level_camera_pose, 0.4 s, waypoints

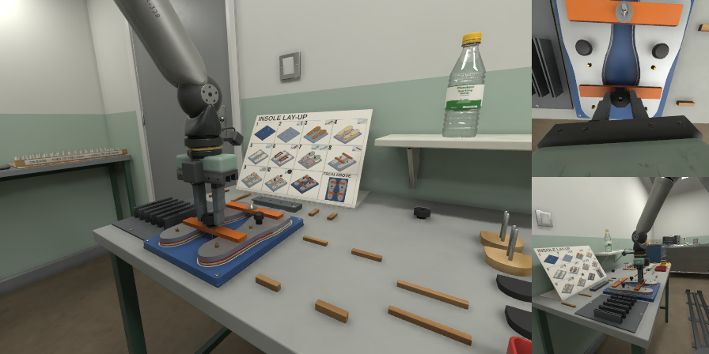R -114 175 450, 0 100 0, 87 0 -49, 32. Base. Camera 222, -1 22 98, 100 3 0
R472544363500600500587500451032 B500500500

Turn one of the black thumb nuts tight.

R472544363499600500587500451044
